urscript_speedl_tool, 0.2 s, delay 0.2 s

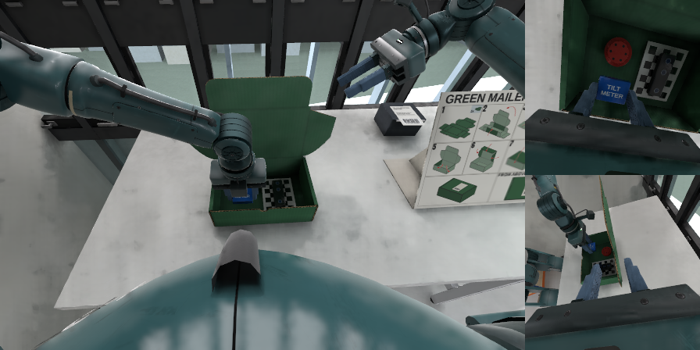R 182 221 435, -81 58 -6, -7 1 100, 40. L -50 431 298, -1 99 14, 100 0 5, 49. Base. Head -5 50. Camera 511, 0 77 64, 100 0 0

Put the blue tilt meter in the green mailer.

speedl(in_tool([0.000, 0.000, 0.000, 0.00, 0.00, 0.00]), a=5) # right
rq_move(162) # right
speedl(in_tool([-0.011, -0.001, 0.080, 0.00, 0.00, 0.00]), a=5) # left
rq_move(161) # left
set_base([0.000, 0.000, 0.00])
set_head([0.00, 0.00])
